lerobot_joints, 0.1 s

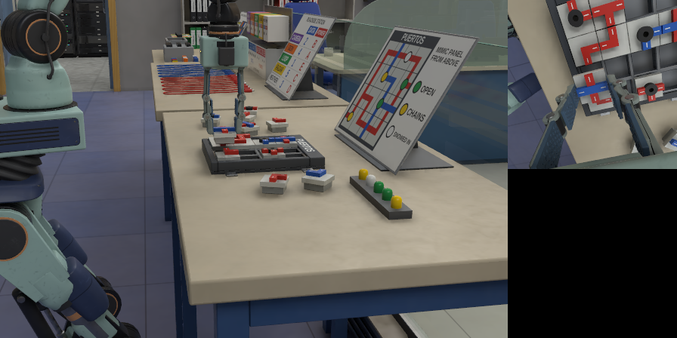R joints -14 21 -43 123 20 44 63, 383 -155 939, -2 0 -100, 97 -26 -1, 46. Torso joints 350. Base. Camera -114 -1401 1217, 40 88 -27, 91 -42 0
{"j1.pos": -13.8, "j2.pos": 21.2, "j3.pos": -42.8, "j4.pos": 122.6, "j5.pos": 20.1, "j6.pos": 44.2, "j7.pos": 62.8, "grip.pos": 33, "t1.pos": 350.1, "forward.pos": 0.0, "left.pos": 0.0, "turn_left.pos": 0.0}

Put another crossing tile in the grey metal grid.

{"j1.pos": -13.5, "j2.pos": 21.6, "j3.pos": -42.2, "j4.pos": 122.7, "j5.pos": 21.1, "j6.pos": 43.7, "j7.pos": 62.6, "grip.pos": 25, "t1.pos": 350.1, "forward.pos": 0.1, "left.pos": 0.0, "turn_left.pos": 0.0}
